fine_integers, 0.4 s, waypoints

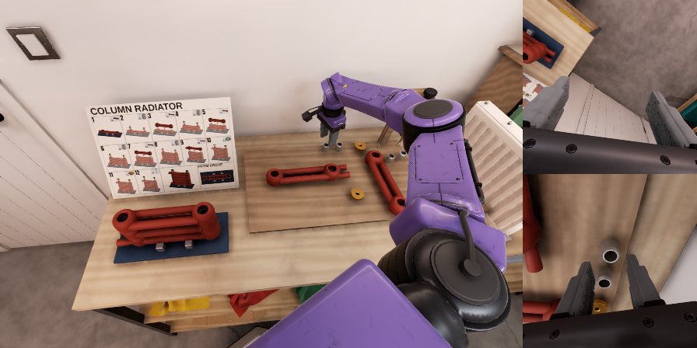R 530 -602 79, -3 -13 -99, 99 -14 -1, 40. L 469 372 461, 0 0 -100, 0 100 0, 94. Base. Head -33 52. Camera 113 -42 694, 52 -34 -78, -54 -84 0
52973,-60231,7895,23046,20128,-1605,4005,46850,37155,46055,-1,31415,3,9400,0,0,0,-5745,9021

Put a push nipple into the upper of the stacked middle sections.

53084,-60421,4054,22856,20114,-1615,4005,46879,37203,46028,-1,31410,-2,9400,11,4,3,-5720,9015
